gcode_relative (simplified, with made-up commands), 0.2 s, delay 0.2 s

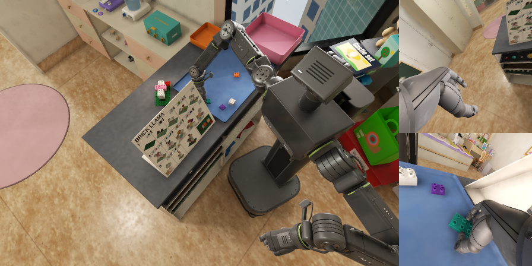R 226 -475 1, -15 7 -99, 44 90 0, 17, tips 14 19 90, 15 58 91, 5 38 53, -8 34 48, -18 35 43. L 381 299 361, 0 0 -100, -97 26 0, 30, tips 13 -10 104, 12 -69 105, 5 -37 63, -8 -34 55, -17 -32 50. Base. Camera 555 240 1157, -16 -42 -89, -89 45 -6

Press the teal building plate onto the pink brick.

T1 G91 G1 X12.1 Y-31.1 Z30.1 A0.0 B0.0 C0.0 S13.9
T1 M100 (thumb) -0.7 -2.8 0.6
T1 M100 (index) -0.8 2.3 1.2
T1 M100 (middle) 0.0 -1.0 2.1
T1 M100 (ring) 0.1 0.9 1.1
T1 M100 (little) -0.3 0.0 1.2
T2 G91 G1 X-0.3 Y0.3 Z0.0 A0.0 B0.0 C0.0 S30.2
